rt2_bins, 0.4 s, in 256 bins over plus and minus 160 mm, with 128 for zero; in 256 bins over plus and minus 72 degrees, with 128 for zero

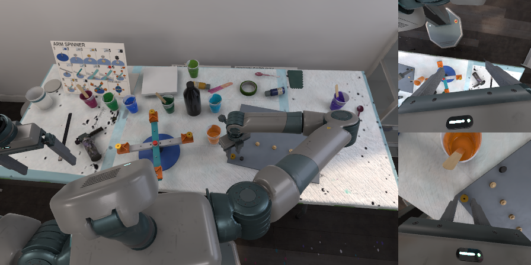R 423 -314 58, -1 0 -100, 31 -95 0, 40. L 303 275 485, 0 0 -100, 0 100 0, 128. Base. Camera -55 -139 1098, 51 -3 -86, -18 -98 -7

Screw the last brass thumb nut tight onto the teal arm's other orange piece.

0 128 129 127 128 128 128 175 128 128 128 128 128 128 0 128 128 128
